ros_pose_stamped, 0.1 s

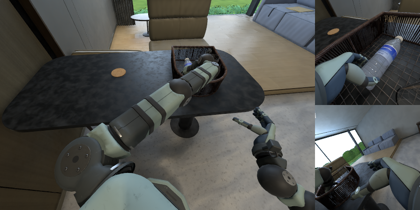R 504 -47 153, 49 86 -13, 87 -49 6, 81, tips 13 -10 103, 18 89 104, 3 90 105, -11 90 102. L 730 280 49, 58 -4 -81, 24 -95 22, 50, tips 15 -12 105, 18 -76 105, 4 -74 106, -11 -69 102. Camera 114 48 509, 49 40 -78, 63 -78 0
right_pose: {position: {x: 0.5040, y: -0.0474, z: 0.1532}, orientation: {x: -0.638, y: -0.394, z: -0.582, w: 0.315}}
right_gripper: {position: 0.0806}
right_thumb: {thumb_x: 0.0125, thumb_y: -0.0103, thumb_z: 0.1033}
right_index: {index_x: 0.0178, index_y: 0.0890, index_z: 0.1043}
right_middle: {middle_x: 0.0033, middle_y: 0.0896, middle_z: 0.1053}
right_ring: {ring_x: -0.0106, ring_y: 0.0899, ring_z: 0.1022}
left_pose: {position: {x: 0.7301, y: 0.2799, z: 0.0486}, orientation: {x: 0.941, y: 0.150, z: 0.297, w: 0.067}}
left_gripper: {position: 0.0504}
left_thumb: {thumb_x: 0.0147, thumb_y: -0.0119, thumb_z: 0.1049}
left_index: {index_x: 0.0180, index_y: -0.0761, index_z: 0.1054}
left_middle: {middle_x: 0.0040, middle_y: -0.0735, middle_z: 0.1056}
left_ring: {ring_x: -0.0111, ring_y: -0.0691, ring_z: 0.1018}

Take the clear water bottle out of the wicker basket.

right_pose: {position: {x: 0.5040, y: -0.0475, z: 0.1532}, orientation: {x: -0.638, y: -0.394, z: -0.582, w: 0.314}}
left_pose: {position: {x: 0.7183, y: 0.2733, z: 0.0492}, orientation: {x: 0.953, y: 0.148, z: 0.255, w: 0.074}}
left_gripper: {position: 0.0354}
left_thumb: {thumb_x: 0.0146, thumb_y: -0.0488, thumb_z: 0.0919}
left_index: {index_x: 0.0170, index_y: -0.0507, index_z: 0.1025}
left_middle: {middle_x: 0.0041, middle_y: -0.0600, middle_z: 0.1033}
left_ring: {ring_x: -0.0102, ring_y: -0.0644, ring_z: 0.1019}
